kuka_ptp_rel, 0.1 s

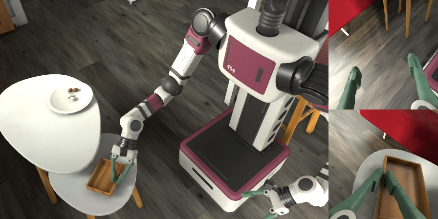R joints 21 8 61 -132 39 -51, 583 -110 441, 69 42 -59, 52 -86 0, 5. L joints -35 32 99 -90 35 -83, 284 270 427, 65 -43 -63, -58 -81 -5, 100. Torso joints 409. Camera 758 378 1392, -42 -51 -75, -78 63 1

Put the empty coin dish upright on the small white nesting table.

R: PTP_REL {A1 0.15, A2 -0.30, A3 -1.76, A4 1.13, A5 -1.19, A6 -1.75}
R: GRIP(0.0)
